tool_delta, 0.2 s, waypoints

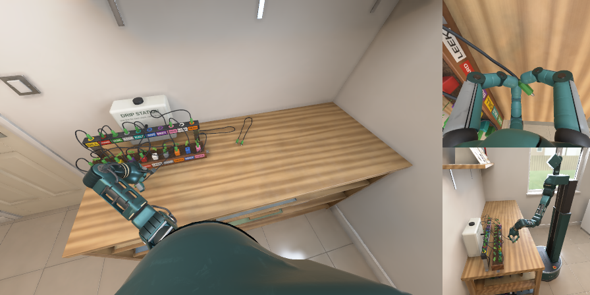R -387 657 324, -7 99 10, -42 6 -90, 5, tips 0 -6 133, 15 9 137, -9 5 136. Base. Camera 708, 0 77 64, 100 0 0

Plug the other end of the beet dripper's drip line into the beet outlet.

R502473466522472505495t500507494i481489486m517490486 B500500500
